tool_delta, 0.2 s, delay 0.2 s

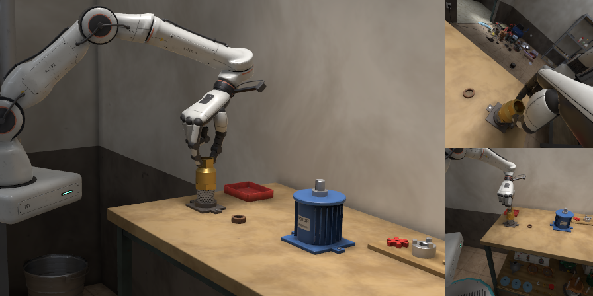R -37 441 2026, 1 100 -1, -77 0 -64, 19, tips 13 38 175, 23 94 178, 9 64 89, -14 61 79, -31 59 72. Base. Camera 585, 0 20 98, 100 -2 0

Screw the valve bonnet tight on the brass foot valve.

R501501500500500512485t518521495i502478494m500499500r500500500l501500500 B500500500
